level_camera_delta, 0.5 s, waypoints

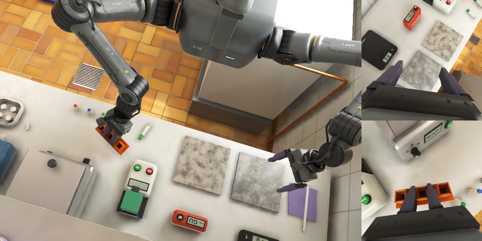R -149 1082 361, -37 87 -34, -72 -4 69, 28. L 434 920 198, -44 89 -11, -14 6 99, 94. Base. Camera 2036, 11 92 38, 99 -12 0

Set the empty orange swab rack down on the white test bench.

R479537477473502520472 L500500500
